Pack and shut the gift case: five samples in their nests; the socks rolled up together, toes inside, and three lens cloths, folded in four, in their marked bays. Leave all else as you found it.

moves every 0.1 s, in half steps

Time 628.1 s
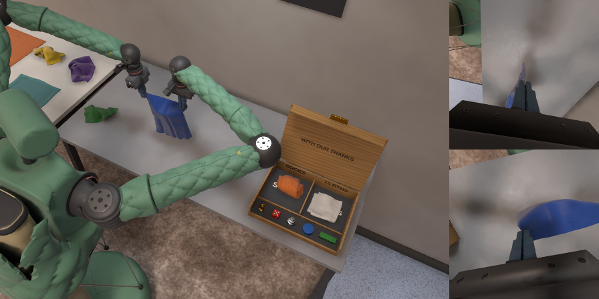C552 R465792544500600500409500542002e540742443 L421794561516598493542500591001e292698568

hold
hold
hold
hold
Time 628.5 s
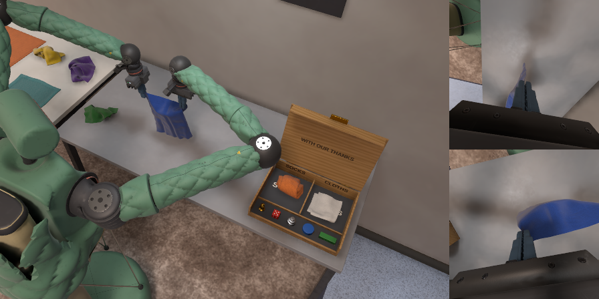C552 R465792544500600500409500542002e540742443 L421794561516598493542500591001e292698568

hold
R498496500500494500500 L498498500
R501498504500486500500 L501498504
R502498508500478500500 L504498509498500498500
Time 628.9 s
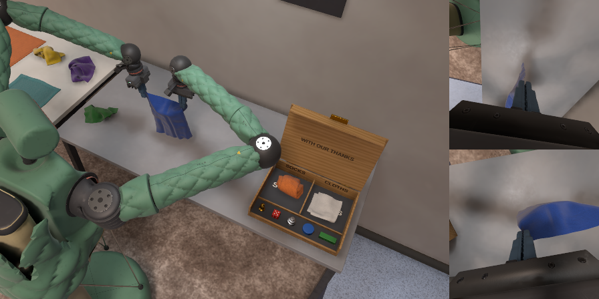C552 R466792545500600500407500536002e540743443 L421794562516598493542500591001e292698569

R504500511500470500500 L506498511497500496500
R507498515500466500500 L507500513499500494500
R507498515502464500500 L507500515499500494500
R507498513502462500500 L507498515
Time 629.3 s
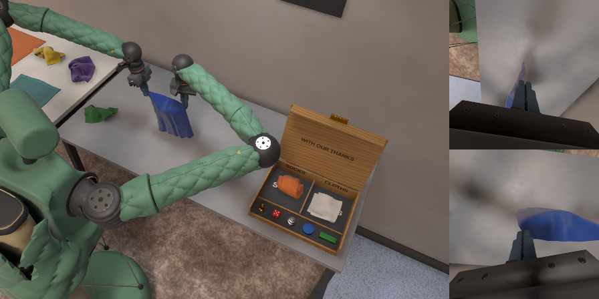C552 R467792548500600500401500512002e540744445 L423795565519598491542500591001e292701570

R507500513500460500500 L507498515497498496500
R507500515500460500500e494506520 L509498514499498494500
R507498515500462498500 L507500515499500494500
R505498513502462498500 L507500515
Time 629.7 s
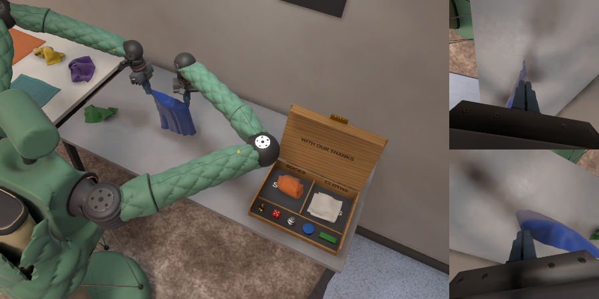C552 R470793551500600500401500483002e539745447 L426795569522597490542500591001e292703572

R505500513500462500500 L507498515497500496500
R507498515500462500500 L509498514497500495500e515520511
R507498515500462500500 L509498514e510518510
R507498513500462500500 L507498515499500496500e513520512
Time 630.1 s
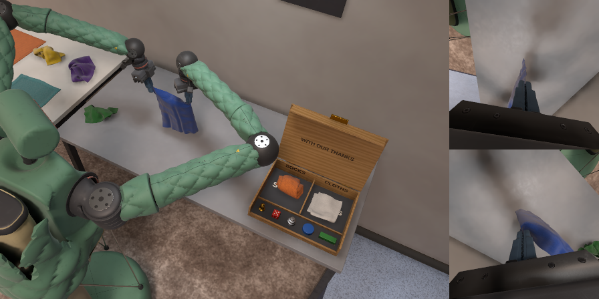C552 R471793555500600500410500457002e539746448 L428795572525596488542500591001e292705573

R507500513500462500500 L507498515499500496500
R507498515502462500500 L507498515499500496500
R505500515502462500500 L507500515
R507498515500462500500 L507498515
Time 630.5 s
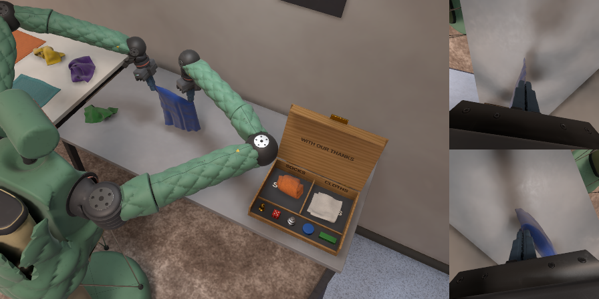C552 R473794558500600500425500434002e539748450 L430796576526596488542500591001e293708574

R507498515500460500500 L509498514
R507498513500462500500e493504518 L509498514
R505500513500462500500 L507500515
R507498515500460500500 L507500515
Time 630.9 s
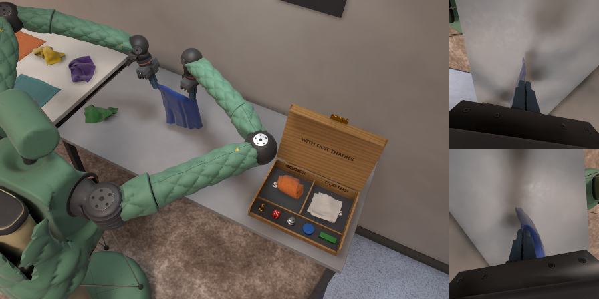C552 R475794561500600500446499416002e538748451 L432796579526596488542500591001e295709575

R507498515500460500500 L507500513
R507498513502462500500 L507498515
R505500513502462498500 L507498515
R505500515500462498500 L507498515
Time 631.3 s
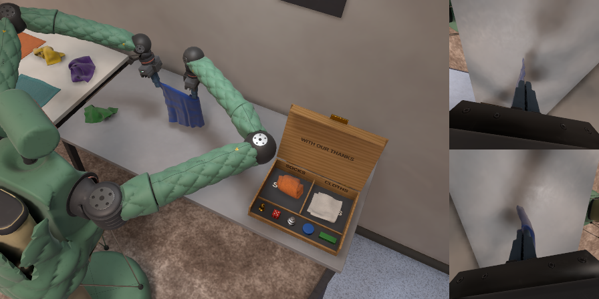C552 R477795564500600500472500404002e538750453 L435796582526596488542500591001e297710576

R505498515500462500500 L507498515e524514507
R507498513500462500500 L507498515e524514507
R509498512500462500500 L509498512e524516509
R507498515500462500500 L509498514e526518509
